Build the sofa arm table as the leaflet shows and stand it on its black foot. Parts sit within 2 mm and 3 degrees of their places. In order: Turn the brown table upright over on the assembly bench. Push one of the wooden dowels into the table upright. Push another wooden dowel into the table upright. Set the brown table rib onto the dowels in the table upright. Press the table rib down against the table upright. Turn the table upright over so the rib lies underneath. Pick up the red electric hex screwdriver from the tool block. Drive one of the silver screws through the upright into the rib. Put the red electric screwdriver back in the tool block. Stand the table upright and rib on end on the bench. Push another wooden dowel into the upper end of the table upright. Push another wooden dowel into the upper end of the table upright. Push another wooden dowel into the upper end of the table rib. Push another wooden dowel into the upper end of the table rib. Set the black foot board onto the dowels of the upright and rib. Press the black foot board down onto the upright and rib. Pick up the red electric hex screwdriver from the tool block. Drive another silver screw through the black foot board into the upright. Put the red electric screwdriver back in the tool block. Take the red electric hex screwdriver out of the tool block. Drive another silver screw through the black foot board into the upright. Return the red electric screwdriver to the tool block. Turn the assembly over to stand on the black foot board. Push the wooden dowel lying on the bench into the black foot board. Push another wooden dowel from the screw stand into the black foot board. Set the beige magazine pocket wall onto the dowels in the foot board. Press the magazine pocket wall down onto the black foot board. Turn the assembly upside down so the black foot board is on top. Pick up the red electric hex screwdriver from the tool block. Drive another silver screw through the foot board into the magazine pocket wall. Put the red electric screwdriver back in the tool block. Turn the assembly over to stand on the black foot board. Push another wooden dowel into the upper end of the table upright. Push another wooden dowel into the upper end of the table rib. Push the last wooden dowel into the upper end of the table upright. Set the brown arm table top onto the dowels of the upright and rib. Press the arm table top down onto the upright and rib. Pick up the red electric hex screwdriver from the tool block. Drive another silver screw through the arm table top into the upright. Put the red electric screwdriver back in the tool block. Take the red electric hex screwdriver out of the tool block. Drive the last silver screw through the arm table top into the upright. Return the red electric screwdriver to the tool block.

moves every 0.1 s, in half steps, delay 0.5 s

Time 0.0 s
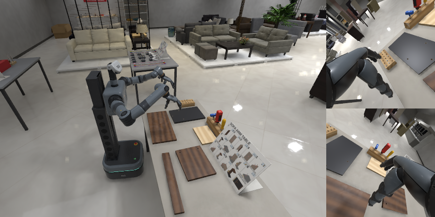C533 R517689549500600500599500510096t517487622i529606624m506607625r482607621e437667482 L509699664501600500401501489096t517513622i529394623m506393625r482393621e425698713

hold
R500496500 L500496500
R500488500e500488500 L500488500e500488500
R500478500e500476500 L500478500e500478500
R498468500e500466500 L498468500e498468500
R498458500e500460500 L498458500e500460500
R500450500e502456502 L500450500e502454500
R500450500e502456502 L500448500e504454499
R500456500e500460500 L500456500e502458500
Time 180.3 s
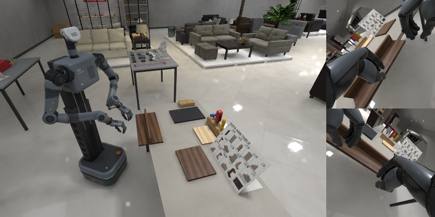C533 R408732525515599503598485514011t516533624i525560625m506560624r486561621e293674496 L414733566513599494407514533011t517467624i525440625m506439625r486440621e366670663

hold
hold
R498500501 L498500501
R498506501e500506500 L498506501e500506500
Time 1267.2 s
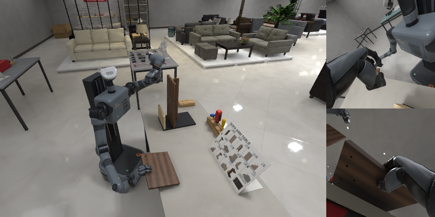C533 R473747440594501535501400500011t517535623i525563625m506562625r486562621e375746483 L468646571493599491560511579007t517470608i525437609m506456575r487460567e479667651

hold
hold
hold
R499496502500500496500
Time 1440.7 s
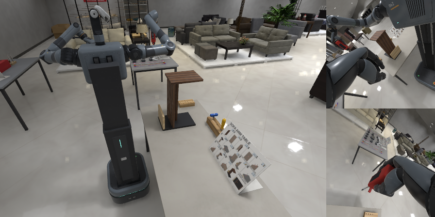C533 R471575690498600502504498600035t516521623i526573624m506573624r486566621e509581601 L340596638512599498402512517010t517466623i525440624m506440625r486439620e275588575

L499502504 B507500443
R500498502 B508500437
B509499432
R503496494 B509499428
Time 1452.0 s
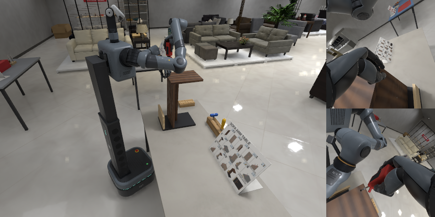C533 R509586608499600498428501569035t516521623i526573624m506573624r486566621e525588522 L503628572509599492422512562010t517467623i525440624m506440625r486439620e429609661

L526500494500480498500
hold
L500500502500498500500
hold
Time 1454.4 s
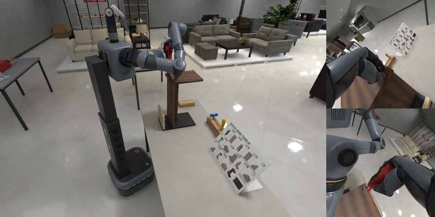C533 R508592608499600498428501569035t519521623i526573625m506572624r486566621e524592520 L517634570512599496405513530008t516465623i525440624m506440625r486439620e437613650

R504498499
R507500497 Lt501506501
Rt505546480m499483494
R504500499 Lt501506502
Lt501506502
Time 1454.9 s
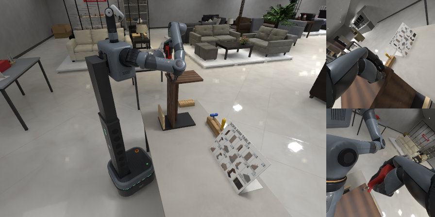C533 R508592608499600498428501569035t518521623i526573625m506572624r486566621e524592520 L517634570512599496405513530008t517464623i525440624m506440625r486439620e437613650

Lt501507502
hold
R502502499
R502508499 L500516500t500508501
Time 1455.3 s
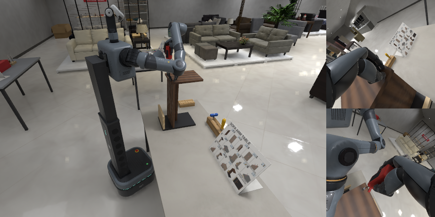C533 R509592608499600498428500569035t517521623i526573625m506573625r486566621e524592520 L518634570512599496405513530009t517465623i525440624m506440625r486439620e437613650

R502510499
R502512499
hold
R504514501 L502516500t501509502
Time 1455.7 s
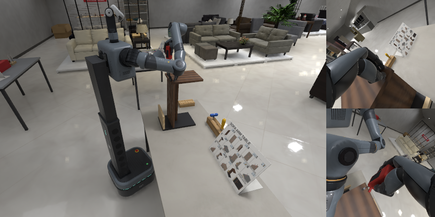C533 R509592608499600498428500569035t516521623i526573625m506573625r486566621e524592519 L518634570512599496405513530009t517465624i525440624m506440625r486439620e437613650

R506514501498500501500t512545480m499481493
hold
hold
R504512501 Lt501510503
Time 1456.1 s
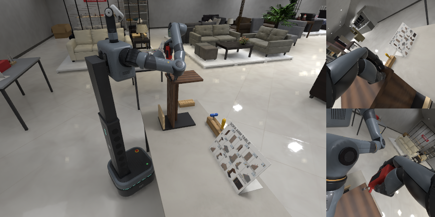C533 R509593607499600499428500569035t513522623i526573624m506574625r486567621e524592519 L518634570512599497405513530009t516465623i525440624m506440625r486439620e437613650

R504512501
hold
Rt513546480 Lt502510502
R504512501498502500500
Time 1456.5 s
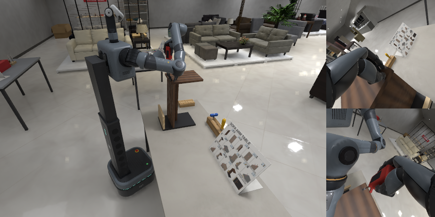C533 R509593607499600499427500569035t513522623i526572624m506574624r486566621e524592519 L518634570512599497405513530009t517466623i525440624m506440625r486439620e437613650

hold
hold
Lt501511502
R504510499
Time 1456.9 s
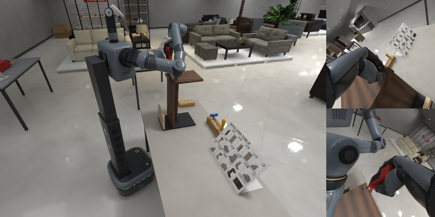C533 R509594607499600499427500568035t513522623i526572624m506574624r486566621e524593519 L518634570512599497405513530009t516466624i525440624m506440625r486439620e437613650

hold
Rt514546479m499481493
R504508501
R504508501
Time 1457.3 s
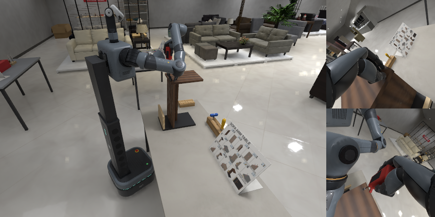C533 R509594607499600498427500568035t514522623i526572624m506574624r486566621e524593519 L518634570512599497405513530010t517466624i525440624m506440625r486439620e437613650

hold
R504510501
hold
Lt501511502
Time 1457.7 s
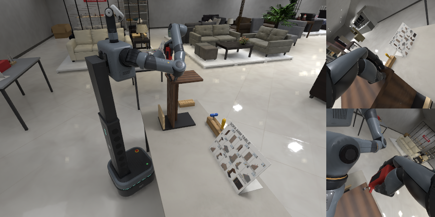C533 R509594607499600498427500568035t515521623i526572624m506574624r486566621e524593519 L518634570512599497405513530010t517466624i525440624m506440625r486439620e437613650

R504510499
hold
hold
R504512501
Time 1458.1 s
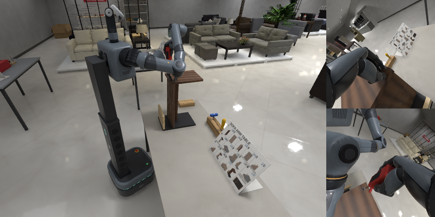C533 R509595608499600498427500568035t516521623i526573624m506574624r486566621e524593519 L518634570512599497405513530010t517466624i525440624m506440625r486439620e437613650

hold
hold
R504512501
R504514499 Lt501512502
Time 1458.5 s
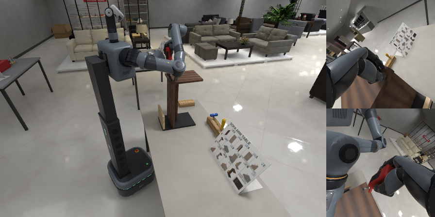C533 R509595607499600498427500568035t516521623i526573624m506573624r486566621e524593519 L518634570512599497405513530010t517466624i525440624m506440625r486439620e437613650

hold
hold
R504514501
hold
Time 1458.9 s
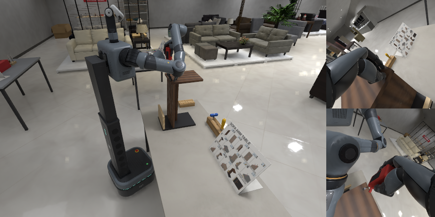C533 R509595607499600498427500568035t516521623i526573624m506573624r486566621e524593519 L518634570512599497405513530010t517466624i525440624m506440625r486439620e437613650

hold
R504516499
Rt513547479m499482494
R504516501
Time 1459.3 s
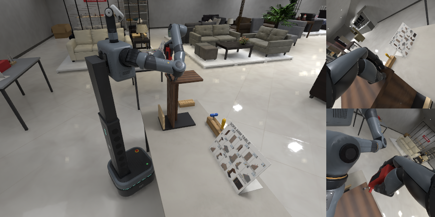C533 R509595607499600499427500568035t516521623i526573624m506574624r486566621e524593519 L518634570512599497405513530011t517467624i525440624m506440625r486439620e437613650

hold
R506516501
hold
hold
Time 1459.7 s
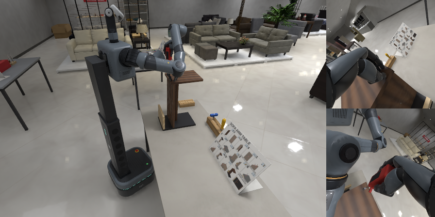C533 R509595607499600499427500568035t516521623i526572624m506574624r486566621e524593519 L518634570512599497405513530011t517467624i525440624m506440625r486439620e437613650

hold
hold
hold
R504516499
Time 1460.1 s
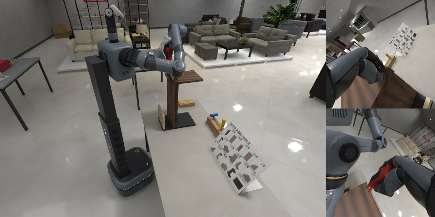C533 R509595607499600498427500568035t517521623i526573624m506573624r486566621e524593519 L518634570512599497405513530011t517467624i525440624m506440625r486439620e437613650

R504516501
hold
R504518501
hold
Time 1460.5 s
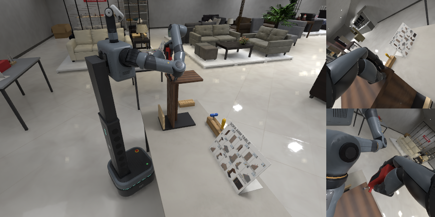C533 R509596607499600498426500568035t517521623i526573624m506573624r486566621e524593519 L518634570512599497405513530011t517467624i525440624m506440625r486439620e437613650

Lt500511502
hold
R506518501
R506518501
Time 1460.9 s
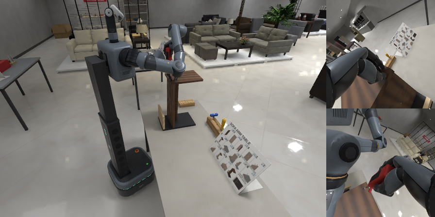C533 R509596607499600499427500568035t517521623i526573624m506573624r486566621e524593519 L518634570512599497405513530011t517467624i525440624m506440625r486439620e437613650

hold
Lt501510502
R504520501
hold
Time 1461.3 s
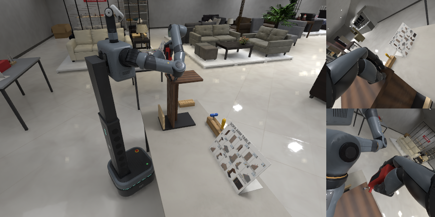C533 R509596607499600499426500568035t517521623i526573624m506574624r486566621e524594519 L518634570512599497405513530010t516467623i525440624m506440625r486439620e437613650

Rt506547478m500483495
R506520499
hold
Rt517545480i498473491m500479494 Lt502510502
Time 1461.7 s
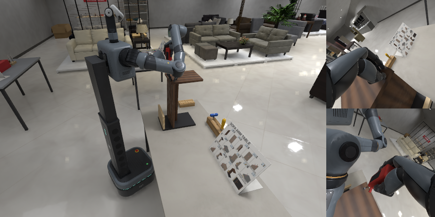C533 R509596607499600499426500568035t516521623i526572624m506574624r486566621e524594519 L518634570512599497405513530010t516467623i525440624m506440625r486439620e437613650

Rt522546480i498475492
R508520500
Rt524546479
Rt517545480i498474490m500480494
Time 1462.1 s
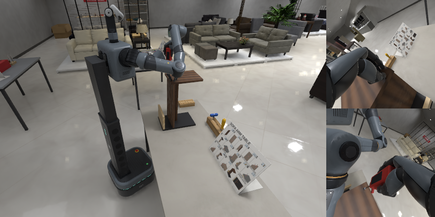C533 R508596607499600499426500568034t503523621i526570624m506577625r486567621e523594519 L518634570512599497405513530010t516466623i525440624m506440625r486439620e437613650

R506518501
R506518501
Rt521545481i498476491
R508516500
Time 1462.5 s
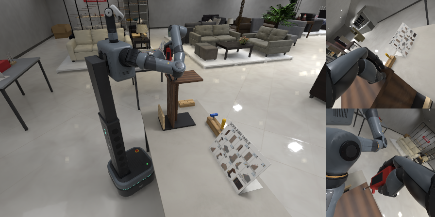C533 R508597607499600499426500567034t504523621i526570624m506577625r486567621e523594519 L518634570512599497405513530010t517466623i525440624m506440625r486439620e437613650

hold
Rt525545481i498477492r500497499
R506514499
R506514499
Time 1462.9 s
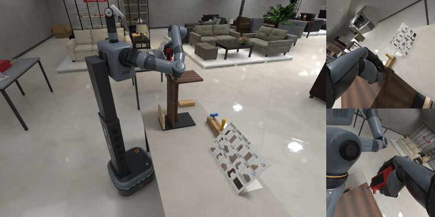C533 R508597608498600499426499567032t498524620i525568623m506577624r486568621e523595519 L518634570512599497405513530010t517466623i525440624m506440625r486439620e437613650

hold
R508514500
Rt526545481m500479494
hold
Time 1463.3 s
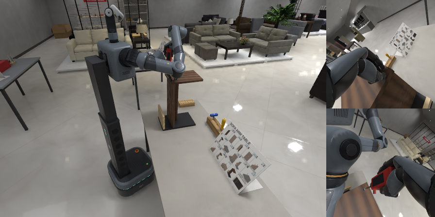C533 R508598608498600499426499567032t499524620i525568623m506577624r486568621e523595519 L518634570512599497405513530010t517466623i525440624m506440625r486439620e437613650

R509512498t527546480
R507512497
R506512499
Lt501510501
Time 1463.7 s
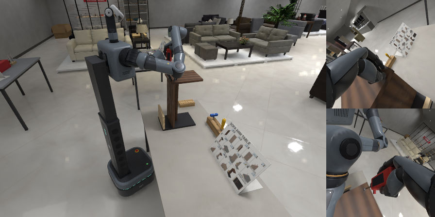C533 R508598608498600499426499567032t499523620i525568624m506577624r486568621e523595519 L518634570512599497405513530010t517466623i525440624m506440625r486439620e437613650

R506512499
hold
Rt527546479r500498500 Lt500510502
hold
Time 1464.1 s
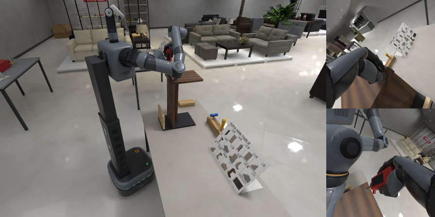C533 R508599607498600499425499567033t500523621i525568624m506577625r486568621e523595518 L518634570512599497405513530010t517466623i525440624m506440625r486439620e437613650

R506512499 Lt500509503
Rt528547479
hold
hold
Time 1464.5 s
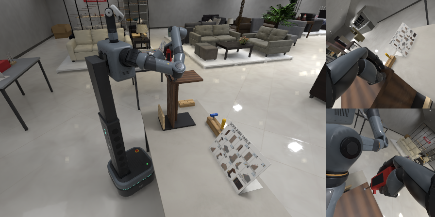C533 R508599608498600499425499566033t500523621i525568624m506577625r486568621e523595518 L518634570512599497405513530011t517467622i525440624m506440625r486439620e437613650

Lt501509502
R508510500
hold
hold
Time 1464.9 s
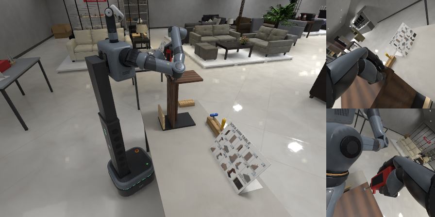C533 R508600608498600499425500566033t502523621i525568624m506577625r486567621e523596518 L518634570512599497405513530010t517466623i525440624m506440625r486439620e437613650

hold
hold
hold
hold
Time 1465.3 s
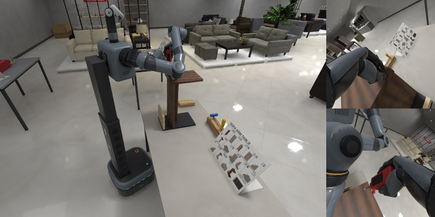C533 R508600608498600499425500566034t502523621i525568624m506577625r486567621e523596518 L518634570512599497405513530010t517466623i525440624m506440625r486439620e437613650

hold
hold
hold
Rt527547478i498476491r499499499
